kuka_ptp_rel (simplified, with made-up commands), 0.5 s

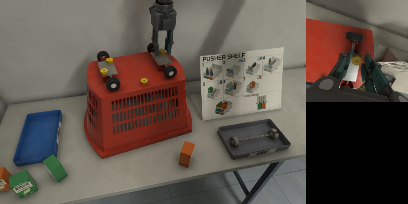R joints 138 49 39 96 -62 -77 -103, 759 -391 337, 0 0 -100, -73 -68 0, 35. Torso joints 611. Base. Camera 420 281 746, 36 -64 -68, -87 -50 1

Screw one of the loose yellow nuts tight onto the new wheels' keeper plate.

PTP_REL {A1 0.06, A2 -0.11, A3 -0.20, A4 -0.11, A5 0.17, A6 0.10, A7 0.82}
GRIP(8.5)
